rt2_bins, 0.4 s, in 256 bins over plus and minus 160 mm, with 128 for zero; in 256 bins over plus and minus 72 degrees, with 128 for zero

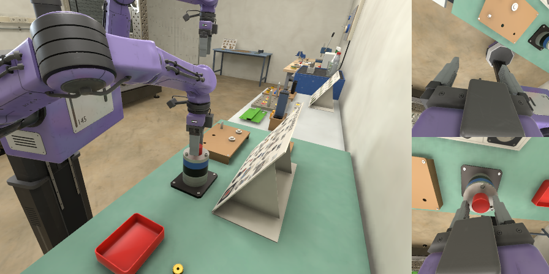R 452 28 142, 0 0 -100, 0 -100 0, 56. L 392 437 385, 0 0 -100, 0 -100 0, 94. Base. Camera 562 -557 488, -12 88 -46, 98 17 7

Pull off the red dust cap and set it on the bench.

0 128 128 133 128 128 128 180 128 128 128 128 128 128 0 128 128 128
